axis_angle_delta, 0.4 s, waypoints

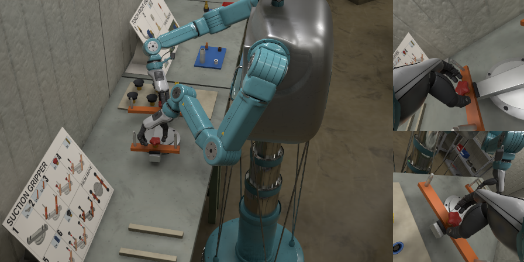R 428 -130 945, 0 1 -100, -44 90 1, 50, tips 15 14 124, 24 79 125, 7 79 125. L 408 98 945, 0 -1 -100, -92 -39 0, 50, tips 15 -14 124, 24 -79 125, 6 -79 125. Base. Camera 20 1511 2167, 13 -77 -63, -99 -17 1

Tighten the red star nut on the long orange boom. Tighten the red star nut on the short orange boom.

right position: 0.0 0.0 0.0; rotation: -0.10 0.06 0.99 3.8; gripper: 5.0; thumb: 0.0 0.0 0.0; index: 0.0 0.0 0.0; middle: -0.1 0.0 0.0
left position: 0.0 0.0 -0.1; rotation: 0.71 0.47 -0.51 0.4; gripper: 5.1; thumb: 0.0 0.0 0.0; index: 0.0 0.0 0.1; middle: 0.0 0.0 0.0
base: -0.1 0.0 0.0
